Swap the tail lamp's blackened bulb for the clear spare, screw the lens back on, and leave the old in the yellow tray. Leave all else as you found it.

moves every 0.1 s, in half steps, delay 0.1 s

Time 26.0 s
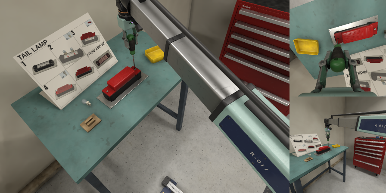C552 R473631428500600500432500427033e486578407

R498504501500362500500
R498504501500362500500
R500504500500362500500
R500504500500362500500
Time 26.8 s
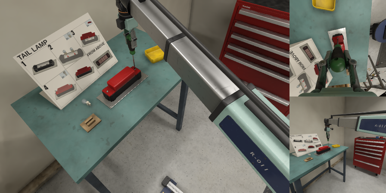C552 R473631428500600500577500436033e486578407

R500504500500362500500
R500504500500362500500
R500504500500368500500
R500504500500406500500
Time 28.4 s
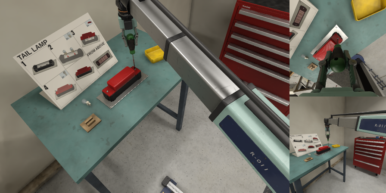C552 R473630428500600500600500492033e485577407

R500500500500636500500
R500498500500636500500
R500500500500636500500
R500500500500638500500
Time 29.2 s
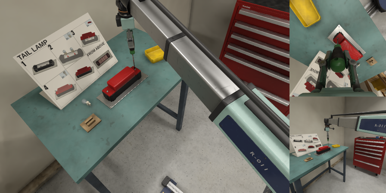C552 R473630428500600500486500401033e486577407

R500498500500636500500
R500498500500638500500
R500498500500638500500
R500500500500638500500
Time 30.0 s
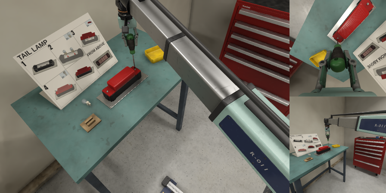C552 R473630428500600500402500519033e485577407

R500500500500638500500
R502500499501638502500
R502500499501636502500
R500500500500628500500
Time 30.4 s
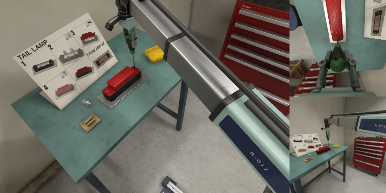C552 R473630428500600500455500589033e486578406

R500502500500592500500
R499506498500542500500
R499506498500472500500
R500506500500414500500
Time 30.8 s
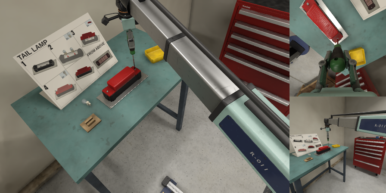C552 R473630428500600500478500598033e486578406

R498506501500378500500
R500504500500366500500
R500504500500362500500
R500504500500360500500
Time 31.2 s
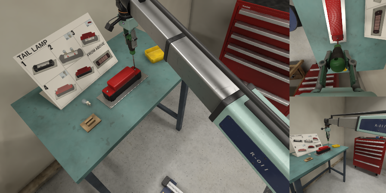C552 R473630428500600500418500557033e486578406

R498504501500360500500
R498504501500362500500
R498504501500362500500
R498504501500360500500
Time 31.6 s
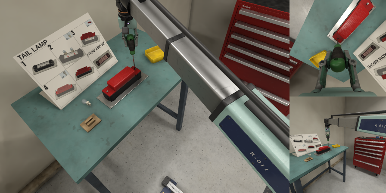C552 R473630428500600500402500480033e485578407

R500504500500360500500
R500504500500360500500
R500504500500362500500
R500504500500362500500
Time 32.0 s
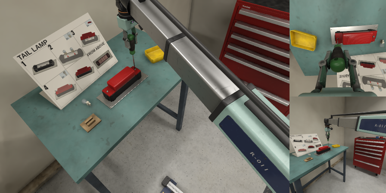C552 R473630428500600500448500415033e486578407

R498504501500362500500
R500504500500360500500
R498504501500360500500
R500504500500360500500
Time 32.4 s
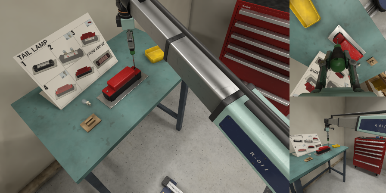C552 R473630428500600500526500403033e486578407

R500504500500362500500
R500504500500362500500
R500504500500360500500
R500504500500360500500
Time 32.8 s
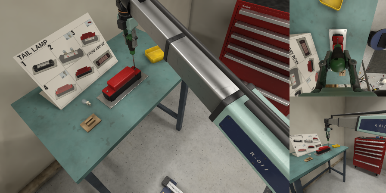C552 R473630428500600500588500453033e486578407

R500504500500360500500
R500504500500368500500
R500504500500406500500
hold
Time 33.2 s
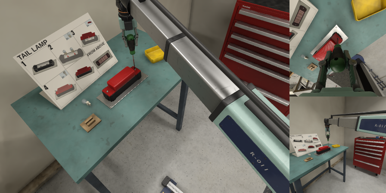C552 R473630428500600500596500529033e486578407

hold
hold
hold
R498498501
R498494501500506500500
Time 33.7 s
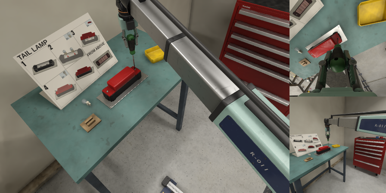C552 R473630428500600500595500532033e486578407

R500494500500544500500
R500496500500588500500
R500500500500620500500
R500500500500632500500
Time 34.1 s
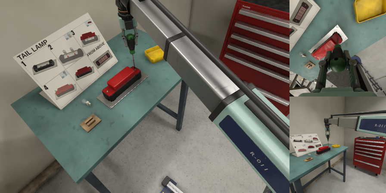C552 R473630428500600500600500501033e486577407

R500500500500636500500
R500498500500636500500
R500500500500636500500
R500500500500636500500
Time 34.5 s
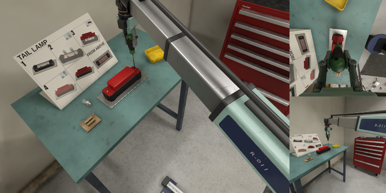C552 R473630428500600500571500429033e486577407

R500500500500638500500
R500500500500638500500
R500500500500638500500
R500500500500636500500
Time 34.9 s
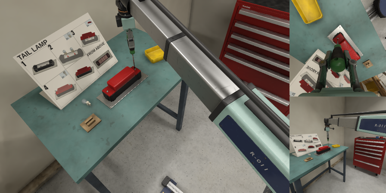C552 R473630428500600500497500400033e485577407

R500498500500636500500
R500498500500636500500
R500498500500638500500
R500500500500638500500
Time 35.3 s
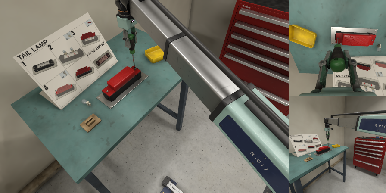C552 R473630428500600500425500434033e485577407

R500500500500638500500
R500500500500636500500
R500500500501636502500
R500500500501636502500
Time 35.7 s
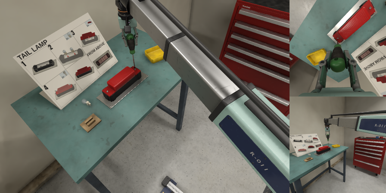C552 R473630428500600500400500509033e485577407

R502500499500638500500
R502500499500638500500
R500500500500638500500
R500500500500630500500
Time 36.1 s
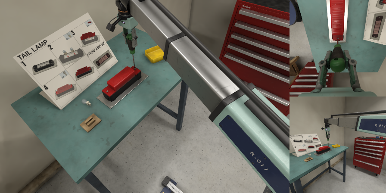C552 R473630428500600500447500585033e485577407

R500502500500592500500
R500506500500540500500
R500506500500470500500
R500506500500414500500
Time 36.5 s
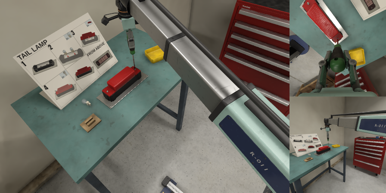C552 R473630428500600500481500598033e485578407

R500506500500380500500
R500504500500366500500
R500504500500362500500
R498504501500360500500
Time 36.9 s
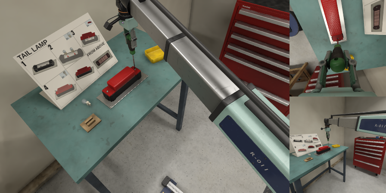C552 R473630428500600500424500565033e486578407

R498504501500360500500
R498504501500362500500
R500504500500362500500
R500504500500362500500
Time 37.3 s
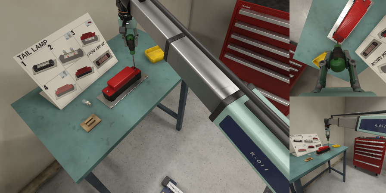C552 R473630428500600500401500490033e486578407

R500504500500360500500
R498504501500360500500
R498504501500360500500
R498504501500362500500
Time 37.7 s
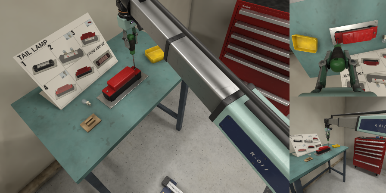C552 R473630428500600500439500420033e486578407

R500504500500362500500
R500504500500362500500
R500504500500360500500
R500504500500360500500
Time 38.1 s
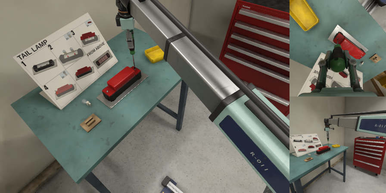C552 R473630428500600500516500401033e486578407

R500504500500360500500
R500504500500362500500
R500504500500362500500
R500504500500362500500
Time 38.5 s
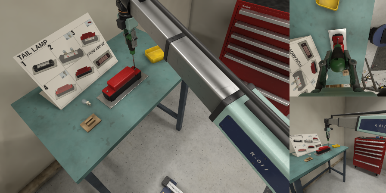C552 R473630428500600500583500444033e486578407

R500504500500360500500
R500504500500368500500
R500504500500406500500
R500504500500450500500
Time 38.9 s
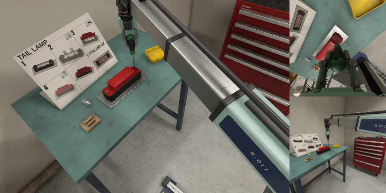C552 R473630428500600500598500519033e486578407

hold
hold
hold
R498498501
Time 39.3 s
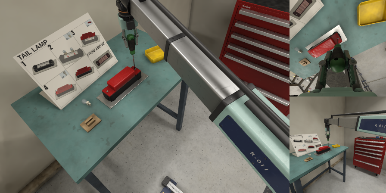C552 R473630428500600500595500532033e486578407

R498494501500506500500
R500494500500544500500
R499496498500588500500
R500500500500622500500
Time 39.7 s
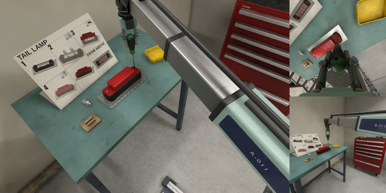C552 R473630428500600500599500511033e486577407

R500500500500632500500
R500500500500636500500
R500498500500636500500
R500500500500638500500
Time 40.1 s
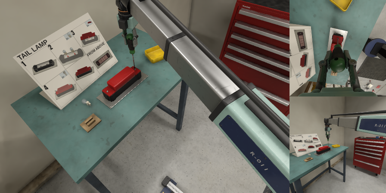C552 R473630428500600500577500437033e486577407

R500500500500636500500
R500500500500636500500
R500500500500636500500
R500500500498638501500
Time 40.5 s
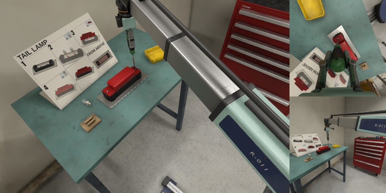C552 R473630428500600500497500400033e486577406

R500500500498638501500
R500498500500638500500
R500498500500636500500
R500498500500636500500
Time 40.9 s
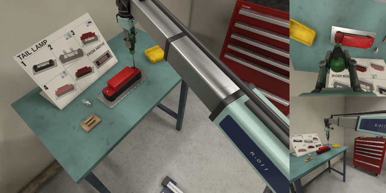C552 R473630428500600500432500426033e486577407

R500500500500636500500
R500500500500638500500
R500500500500638500500
R500500500500638500500
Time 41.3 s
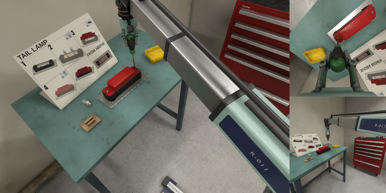C552 R473630428500600500400500499033e485577406

R500500500500636500500
R500500500500636500500
R500500500500636500500
R502500499500638500500
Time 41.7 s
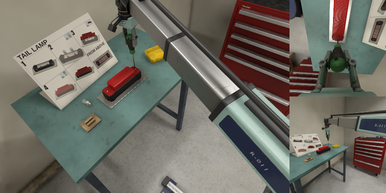C552 R473630428500600500430500572033e485577407

R500500500500630500500
R500504500500592500500
R500506500500542500500
R500506500500472500500
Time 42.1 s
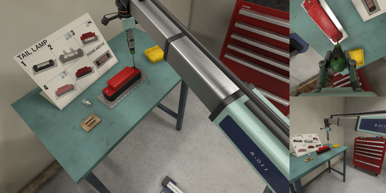C552 R473630428500600500482500598033e485578407

R500506500500414500500
R500506500500378500500
R500504500500366500500
R500504500500362500500
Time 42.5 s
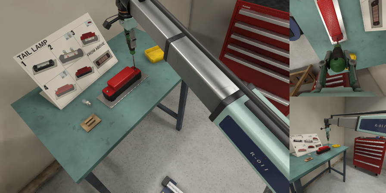C552 R473630428500600500431500573033e485578407

R500504500500360500500
R500504500500360500500
R500504500500360500500
R498504501500362500500
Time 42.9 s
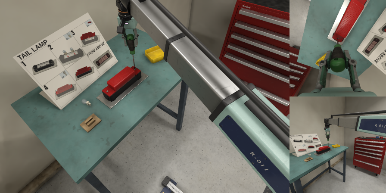C552 R473630428500600500400500500033e486578406

R498504501500362500500
R498504501500362500500
R500504500500360500500
R500504500500360500500
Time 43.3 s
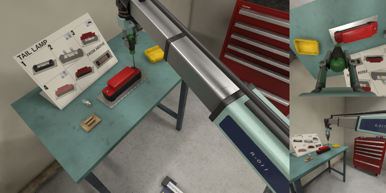C552 R473630428500600500431500427033e486578407

R500504500500360500500
R498504501500360500500
R498504501500360500500
R500504500500360500500
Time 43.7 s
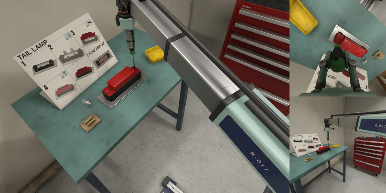C552 R473630428500600500506500400033e486578407

R500504500500362500500
R500504500500362500500
R500504500500362500500
R500504500500360500500
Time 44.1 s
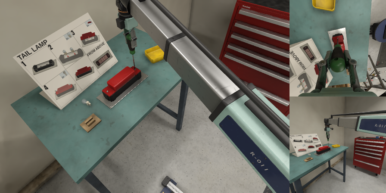C552 R473630428500600500577500436033e486578407

R500504500500360500500
R500504500500360500500
R500504500500368500500
R500504500500406500500
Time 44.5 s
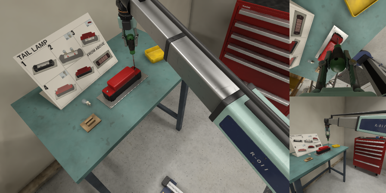C552 R473630428500600500599500511033e486578407

R500504500500450500500
hold
hold
hold
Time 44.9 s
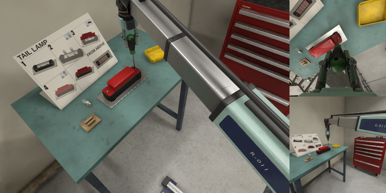C552 R473630428500600500595500532033e486578407

R498498501
R498494501499506498500
R500494500500544500500
R500496500500588500500
R500500500500620500500
